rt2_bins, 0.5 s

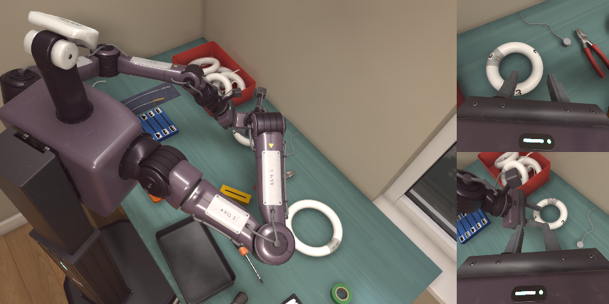R 465 -261 241, 56 41 -72, 52 -85 -8, 34. L 545 -220 96, 34 -58 -74, -85 -53 2, 52. Base. Camera -274 -534 1134, 54 23 -81, 50 -86 8

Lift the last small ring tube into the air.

0 123 118 131 123 137 122 177 121 116 98 131 124 122 135 128 128 128
